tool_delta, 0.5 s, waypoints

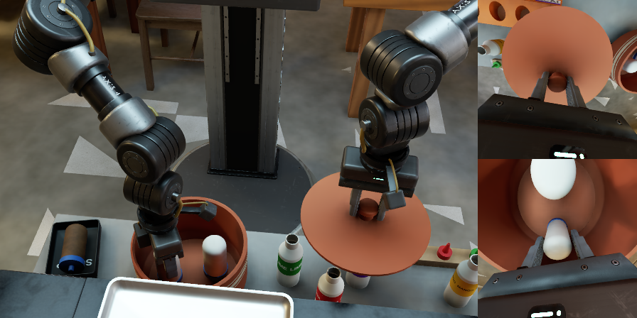R -138 880 556, 0 100 0, 35 0 -94, 52. L 210 724 551, 0 100 0, -98 0 22, 33. Base. Camera 963, 0 74 68, 100 0 0

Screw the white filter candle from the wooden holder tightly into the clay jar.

R500500500500500455500 L499500497500500500467
